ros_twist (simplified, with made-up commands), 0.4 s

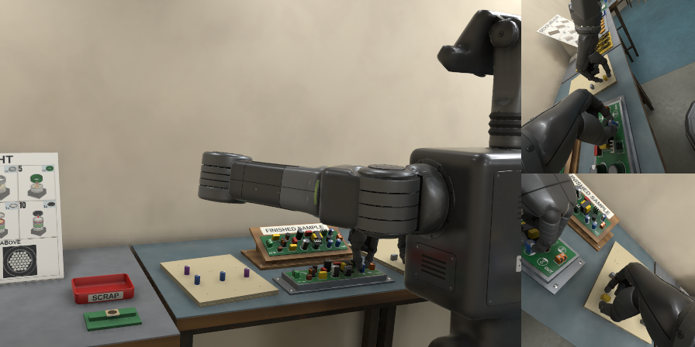R 453 -173 831, 0 0 -100, 99 14 0, 9, tips 15 30 124, 15 64 126, 7 44 74, -10 40 66, -21 39 60. L 430 -16 847, 1 -2 -100, -29 96 -2, 1, tips 17 -35 124, 17 -56 125, 7 -45 63, -10 -43 56, -22 -42 51. Camera -658 727 1301, 90 -38 -19, -38 -92 6

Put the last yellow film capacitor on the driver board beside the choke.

right_twist: {linear: {x: 0.001, y: 0.000, z: -0.002}, angular: {x: 0.00, y: 0.00, z: 0.00}}
right_gripper: {position: 0.009}
right_thumb: {thumb_x: 0.000, thumb_y: 0.000, thumb_z: 0.000}
right_index: {index_x: 0.000, index_y: 0.000, index_z: 0.000}
right_middle: {middle_x: 0.000, middle_y: 0.000, middle_z: 0.000}
right_ring: {ring_x: 0.000, ring_y: 0.000, ring_z: 0.000}
right_little: {little_x: 0.000, little_y: 0.000, little_z: 0.000}
left_twist: {linear: {x: 0.000, y: 0.001, z: -0.007}, angular: {x: 0.00, y: 0.00, z: 0.00}}
left_gripper: {position: 0.000}
left_thumb: {thumb_x: 0.000, thumb_y: 0.000, thumb_z: 0.000}
left_index: {index_x: 0.000, index_y: 0.000, index_z: 0.000}
left_middle: {middle_x: 0.000, middle_y: 0.000, middle_z: 0.000}
left_ring: {ring_x: 0.000, ring_y: 0.000, ring_z: 0.000}
left_little: {little_x: 0.000, little_y: 0.000, little_z: 0.000}
